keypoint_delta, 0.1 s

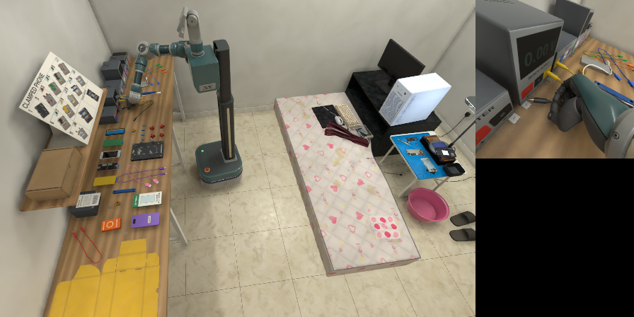R -837 1310 1470, -38 92 -6, -34 -7 94, 0, tips 18 38 105, 19 55 108, 6 43 74, -10 40 66, -21 39 60. Base. Camera 1305, -1 80 60, 100 1 0

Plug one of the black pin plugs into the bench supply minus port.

R500503501500501501500501501t499495501i500495499m500500501r500500500l500500500 B500500500
